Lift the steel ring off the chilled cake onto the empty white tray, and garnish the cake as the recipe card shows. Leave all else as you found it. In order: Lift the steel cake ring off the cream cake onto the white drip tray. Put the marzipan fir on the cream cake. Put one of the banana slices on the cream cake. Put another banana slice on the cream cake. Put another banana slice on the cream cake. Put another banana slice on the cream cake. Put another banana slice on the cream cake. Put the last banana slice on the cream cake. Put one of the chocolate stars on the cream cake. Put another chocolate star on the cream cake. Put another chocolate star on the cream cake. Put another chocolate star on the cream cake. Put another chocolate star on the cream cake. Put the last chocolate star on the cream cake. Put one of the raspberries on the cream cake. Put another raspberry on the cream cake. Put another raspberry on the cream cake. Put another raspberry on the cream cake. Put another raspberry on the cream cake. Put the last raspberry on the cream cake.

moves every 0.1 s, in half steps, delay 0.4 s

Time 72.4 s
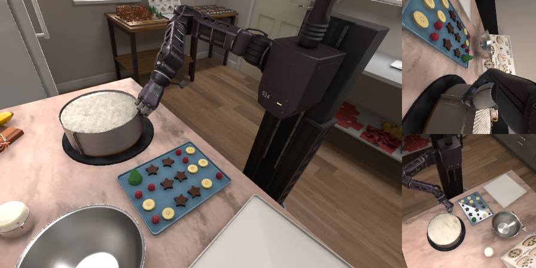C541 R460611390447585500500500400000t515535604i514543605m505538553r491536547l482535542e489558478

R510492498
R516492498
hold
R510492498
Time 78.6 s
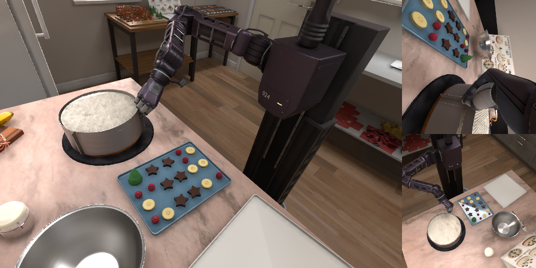C541 R460610390447585500500499400000t514536604i514543605m505538553r491536547l482535542e489559479

R501492499
R511494500
R517492500
hold
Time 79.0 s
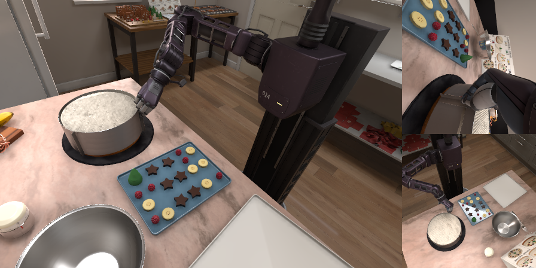C541 R460610390447585500500500400000t514535604i514543605m505538553r491536547l482535542e489559479

R511492500
R503492500
R497490500
hold
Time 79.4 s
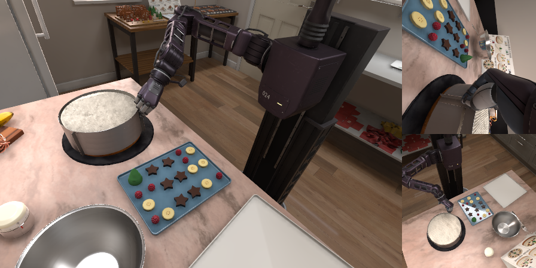C541 R460610390447585500500499400000t514536604i514543605m505538553r491536547l482535542e489559479

R503492500
R511492500
R516492498
R516492498
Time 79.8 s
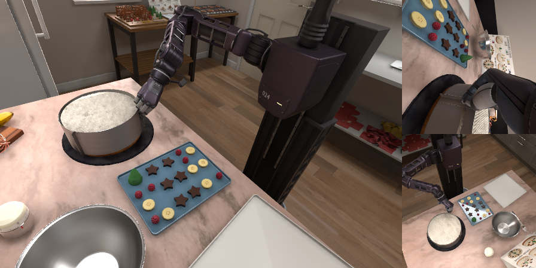C541 R460610390447585500500499400000t514536604i514543605m505538553r491536547l482535542e489559479

R510492498
R501490499t503533479
R499490499
R499490499
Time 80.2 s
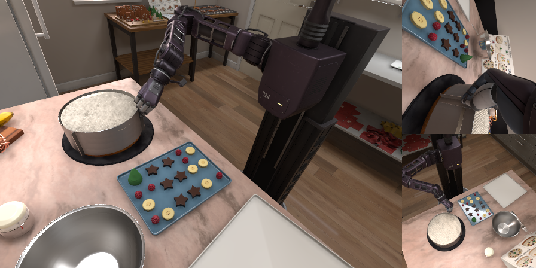C541 R460610390447585500500499400000t514535604i514543605m505538553r491536547l482535542e489559479

R503492500
R511492500
R517492500
hold
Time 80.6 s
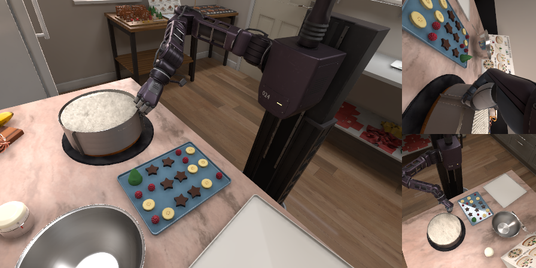C541 R460610390447585500500500400000t514535604i514543605m505538553r491536547l482535542e489559479

R511490500
R503490500
R497490500
R499490499
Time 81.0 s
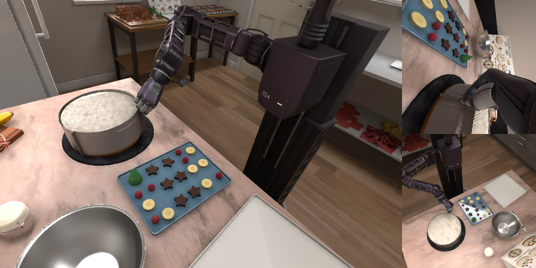C541 R460610390447585500500499400000t514535604i514543605m505538553r491536547l482535542e489559479

R503492500
R511492500
R517492500
hold
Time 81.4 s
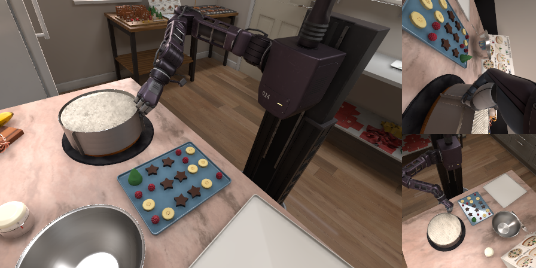C541 R460610390447585500500500400000t514535604i514543605m505538553r491536547l482535542e489559479

R510490498
R501490499
R499490499
R499490499
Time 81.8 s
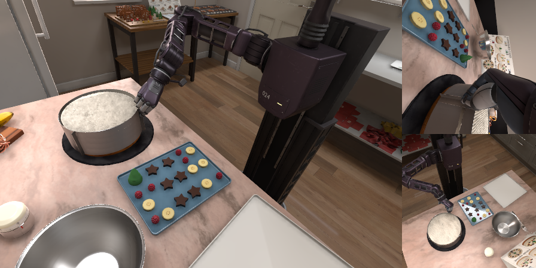C541 R460610390447585500500499400000t514535604i514543605m505538553r491536547l482535542e489559479

R503492500
R511492500
R517492500
hold
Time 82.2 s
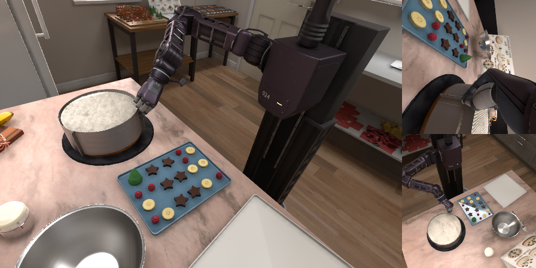C541 R460609390447585500500500400000t514535604i514543605m505538553r491536547l482535542e489559479

R510492498
R501490499
R499490499
R499490499
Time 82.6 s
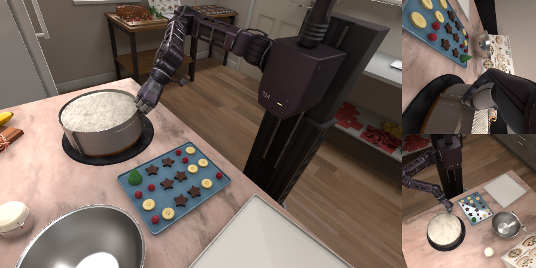C541 R460609390447585500500500400000t514535604i514543605m505538553r491536547l482535542e489559479

R501492499
R506492500
R508492500
R508492500
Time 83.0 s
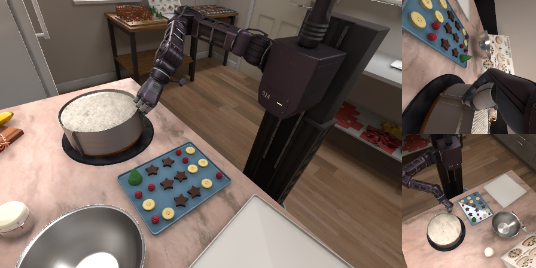C541 R460609390447585500500499400000t514535604i514543605m505538553r491536547l482535542e489559479

hold
hold
R508492500
R511492500
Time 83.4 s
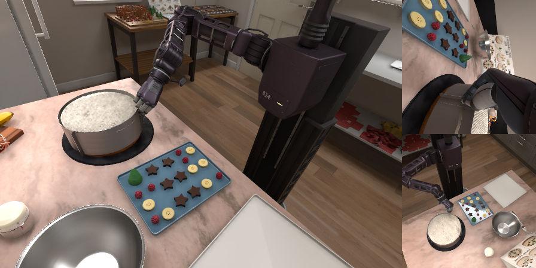C541 R460609390447585500500500400000t515535604i514543605m505538553r491536547l482535542e489559479

R514490500
hold
R508490500
R501492499
R496492499
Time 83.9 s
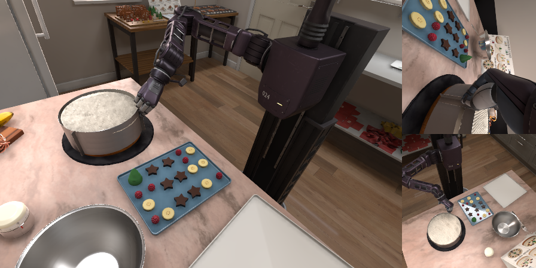C541 R460609390447585500500500400000t514535604i514543605m505538553r491536547l482535542e489559479

R497490500
R503492500
R511492500
R516492498
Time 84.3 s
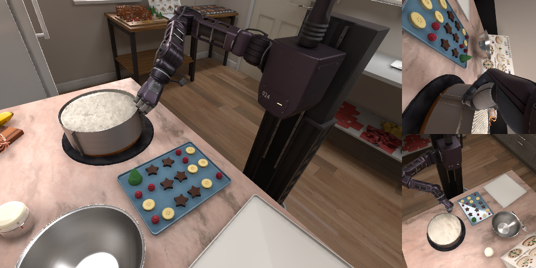C541 R460609390447585500500499400000t514535604i514543605m505538553r491536547l482535542e489559479

R514492500
R511492500
R503490500
R496490499
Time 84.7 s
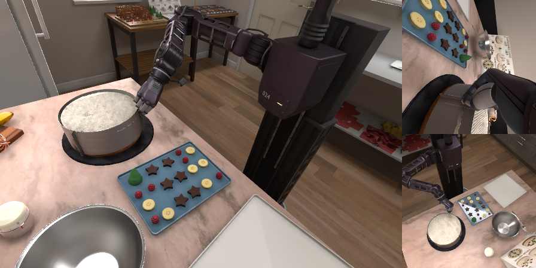C541 R460609390447585500500500400000t514535604i514543605m505538553r491536547l482535542e489559479

hold
R503492500
R511492500
R517492500
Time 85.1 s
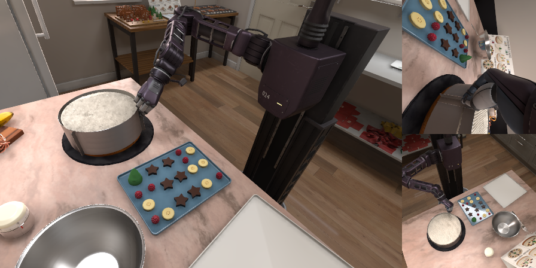C541 R460609390447585500500499400000t514535604i514543605m505538553r491536547l482535542e489559479

hold
R510492498
R501490499
R497490500
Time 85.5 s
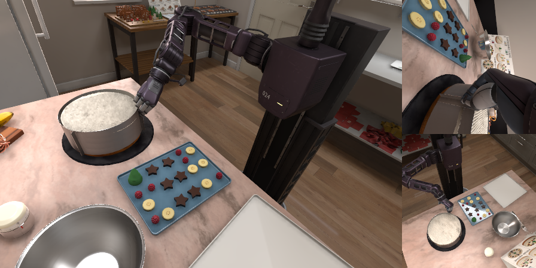C541 R460609390447585500500500400000t514535604i514543605m505538553r491536547l482535542e489559479

hold
R503492500
R511492500
R517492500
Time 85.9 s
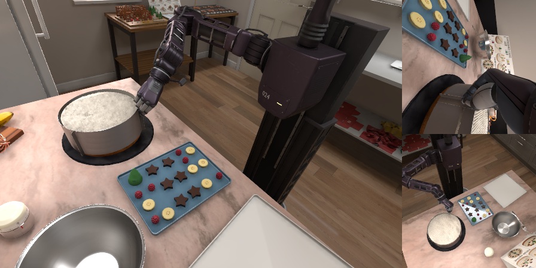C541 R460609390447585500500500400000t514535604i514543605m505538553r491536547l482535542e489559479

hold
R510492498
R501490499t504533479i508465473
R497490500
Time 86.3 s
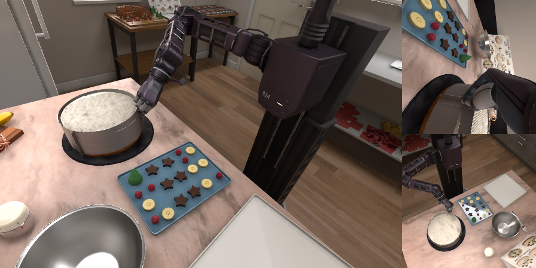C541 R460609390447585500500500400000t514535604i514543605m505538553r491536547l482535542e489559479

R499492499
R503492500
R511492500
R517492500
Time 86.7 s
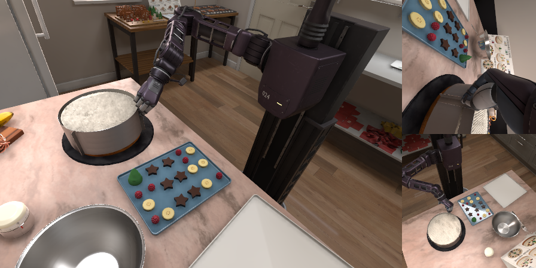C541 R460609390447585500500500400000t515535604i514543605m505538553r491536547l482535542e489559479

hold
R510492498
R501492499
R499490499
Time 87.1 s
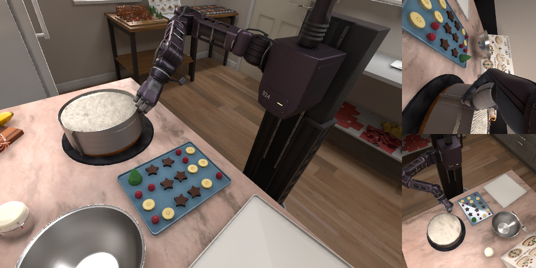C541 R460609390447585500500500400000t515535604i514543605m505538553r491536547l482535542e489559479

R499490499
R503492500
R511492500
R517492500
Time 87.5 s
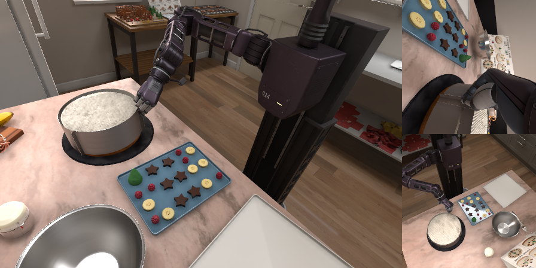C541 R460609390447585500500499400000t515535604i514543605m505538553r491536547l482535542e489559479

hold
R511492500
R503490500
R499490499
